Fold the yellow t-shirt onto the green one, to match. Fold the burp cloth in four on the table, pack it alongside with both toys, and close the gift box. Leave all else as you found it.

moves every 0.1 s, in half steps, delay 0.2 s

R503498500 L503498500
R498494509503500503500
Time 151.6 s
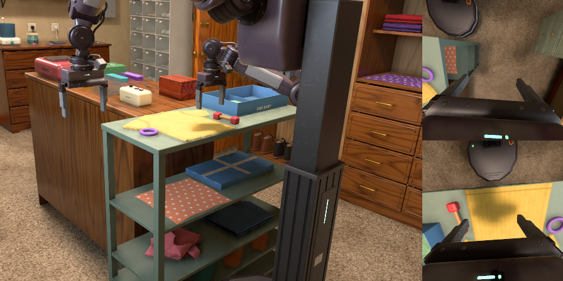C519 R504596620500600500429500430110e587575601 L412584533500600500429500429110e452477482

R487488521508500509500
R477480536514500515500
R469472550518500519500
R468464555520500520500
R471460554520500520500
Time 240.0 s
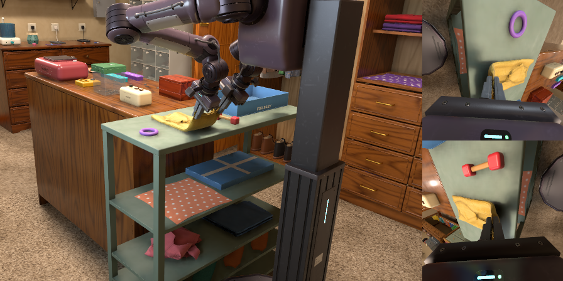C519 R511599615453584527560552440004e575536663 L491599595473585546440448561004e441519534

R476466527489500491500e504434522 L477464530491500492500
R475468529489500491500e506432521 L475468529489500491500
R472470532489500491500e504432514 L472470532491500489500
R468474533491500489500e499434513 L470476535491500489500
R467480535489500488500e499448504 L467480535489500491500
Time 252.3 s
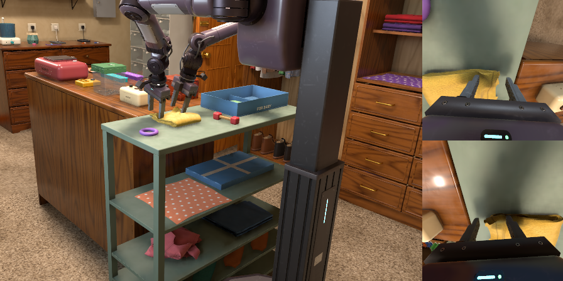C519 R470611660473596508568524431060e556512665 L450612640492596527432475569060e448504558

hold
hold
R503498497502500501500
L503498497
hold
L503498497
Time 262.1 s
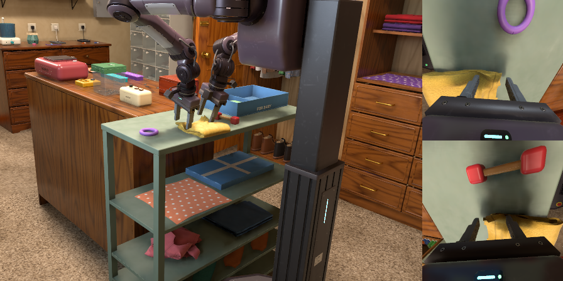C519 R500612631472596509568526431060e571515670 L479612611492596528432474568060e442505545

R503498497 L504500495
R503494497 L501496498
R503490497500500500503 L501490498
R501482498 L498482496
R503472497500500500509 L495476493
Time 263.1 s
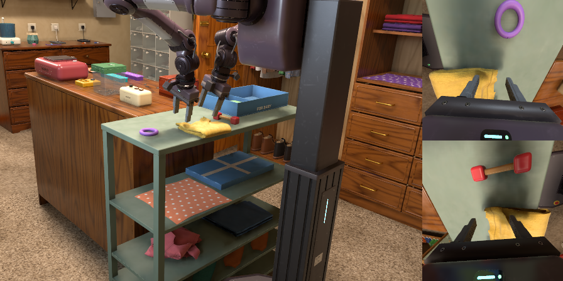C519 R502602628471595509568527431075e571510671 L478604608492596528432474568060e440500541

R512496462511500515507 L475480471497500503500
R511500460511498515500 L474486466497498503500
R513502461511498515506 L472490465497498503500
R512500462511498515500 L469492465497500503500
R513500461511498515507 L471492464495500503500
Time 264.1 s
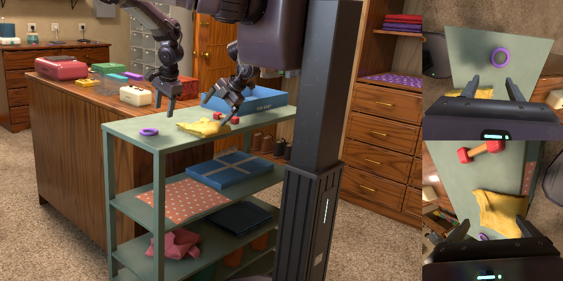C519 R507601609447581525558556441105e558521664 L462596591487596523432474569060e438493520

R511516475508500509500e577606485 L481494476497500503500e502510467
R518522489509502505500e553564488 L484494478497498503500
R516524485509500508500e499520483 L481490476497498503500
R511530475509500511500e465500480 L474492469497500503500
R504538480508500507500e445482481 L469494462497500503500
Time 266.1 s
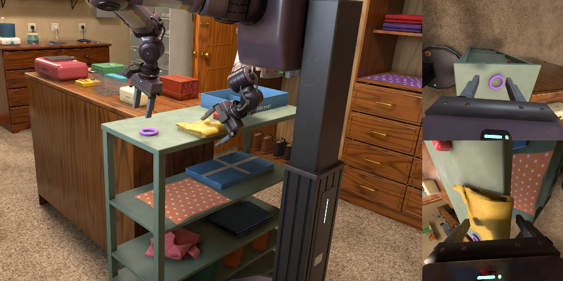C519 R504617605437569534550571450105e542527648 L447593574482597518432474569060e442496495

R512486492500500500460
R512492489500500500469
R511496491502500501465
R508500494
R509506492500500500480
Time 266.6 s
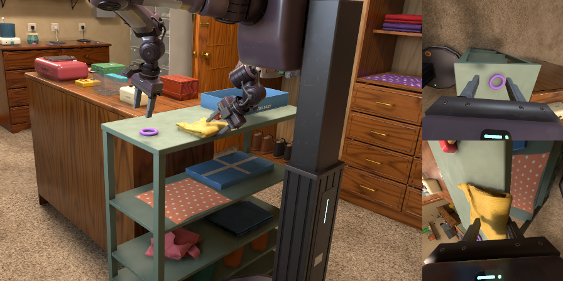C519 R507613602437570534551570450048e549533652 L447593574482597518432474569060e442496495

R507506492
R505502497500500500497
R504500498500500500490
hold
R503498500499500502495
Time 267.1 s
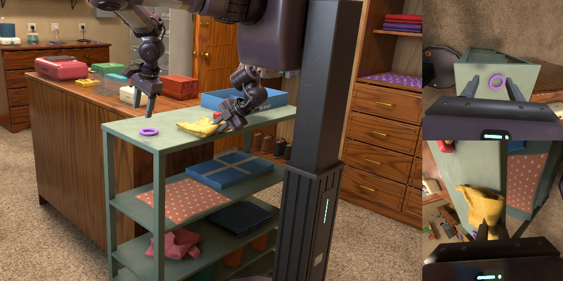C519 R508614601437570535550570450012e551536651 L447593574482597518432474569060e442496495

R502498501499500502495
hold
R503500500
hold
hold
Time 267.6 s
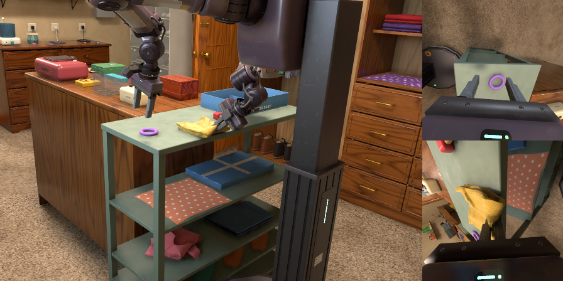C519 R507614601437569534550570450007e549535651 L447593574482597518432474569060e442496495

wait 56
Re495504490
R503496500
R502488501498500499500
R502478504497500495500
R499464504495500493500
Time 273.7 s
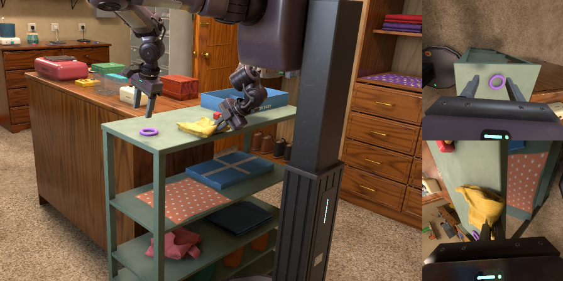C519 R507614601437570534550570450007e549536650 L447593574482597518432474569060e442496495

R496458505492500493500e550504528
R495456506491500492500e557508529
R493456508489500491500e559520517
R492460509488500489500e531506511
R488462511486500488500e476448519
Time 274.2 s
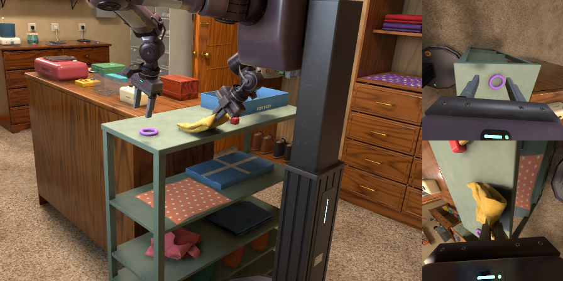C519 R506604603442576529555563445007e561538657 L447593574482597518432474569060e442496495

R488462514486500485500e461416527
R488462514485500484500e484422528
R490462515485502484500e496432529
R491462516486500485500e502436523
R491464516486500485500e507440522
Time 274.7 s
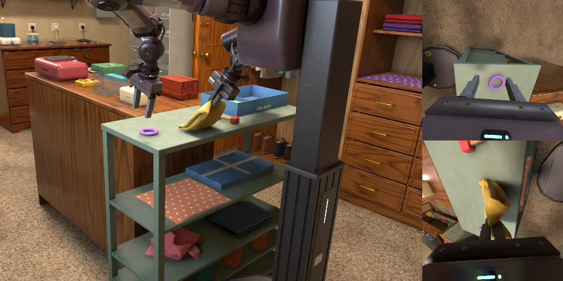C519 R502594607453586518562547437007e560527662 L446593574482597518432474569060e442496495

R487466518485500487500e513442519
R486466519486500488500e512442516
R484466521488500487500e508444512
R484466521486500485500e508444509
R486466519486500488500e509448508
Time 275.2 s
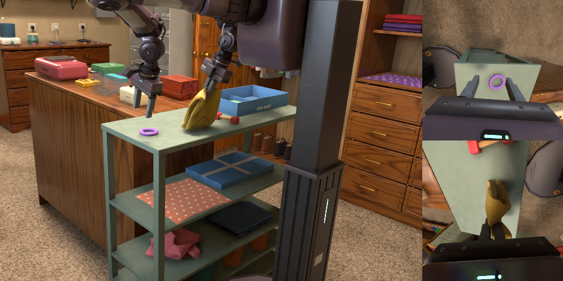C519 R498584612465593507567530433007e562510668 L447593574482597518432474569060e442496495

R489464522488500489500e512454505
R492464525489500491500e509466502
R492464525491500492500e510462501
R490464526492500493500e507460498
R492464527494500492500e508466499
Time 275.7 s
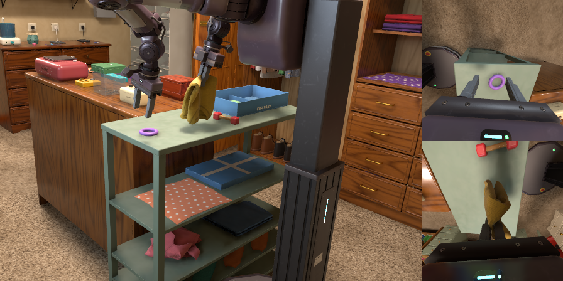C519 R494575618475597496570515430007e565496670 L447592574482597518432474569060e442496495

R493466526494500492500e503470497
R497476519e503474497
R498484511497500497500e504476498
R500492506
hold
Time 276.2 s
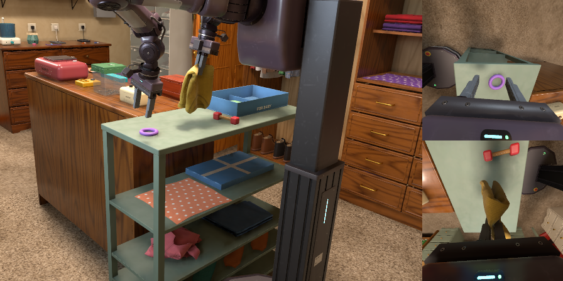C519 R491567625481598491571507430007e566487669 L447593574482597518432474569060e442496495

hold
hold
hold
hold
hold
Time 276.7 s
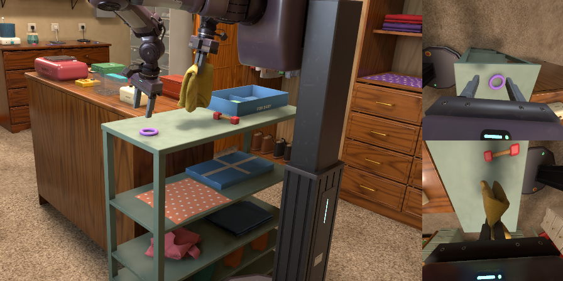C519 R491566625481598490571507430007e567485669 L447593574482597518432474569060e442496495

hold
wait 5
R506498505500492500500
R509496511500484500500
R512494516500476500500
R513494519501470498500
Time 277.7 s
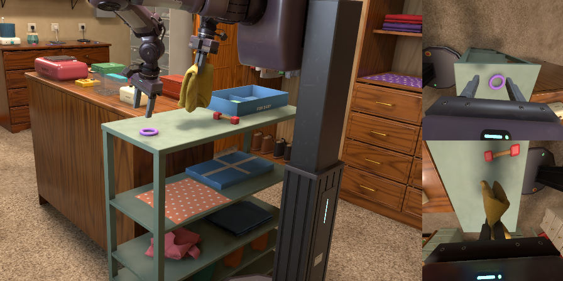C519 R491566626481598490572507431007e567485669 L447593574482597518432474569060e442496495

R513494519500468497500
R513492519500468497500
R514492520501468498500
R514494520501468498500
R514494520501468498500
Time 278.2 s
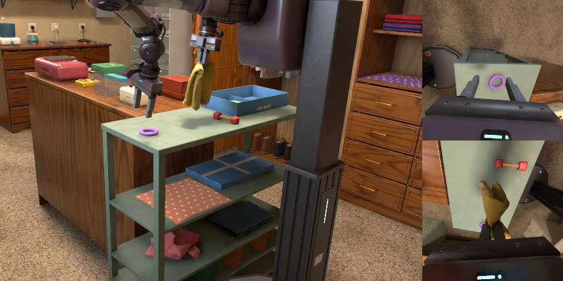C519 R493565631486598486588506453007e570484670 L447593574482597518432474569060e442496495

R514494520501466498500
R513492522501466498500
R513492522501468498500e495480493
R514494520503468497500e494470489
R514496520501466498500e493466486
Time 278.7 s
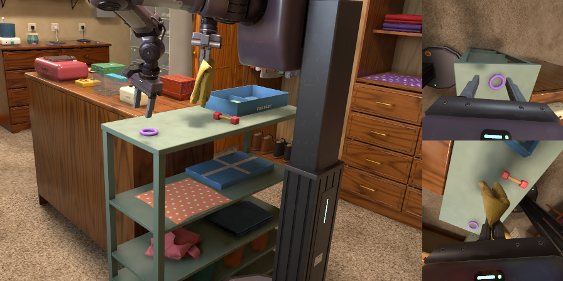C519 R496563636493598483599505484007e572481669 L447593574482597518432474569060e442496495

R514496523501468498500
R516496527501468498500
R518498529501468498500
R515498529501468498500
R516498527501466498500
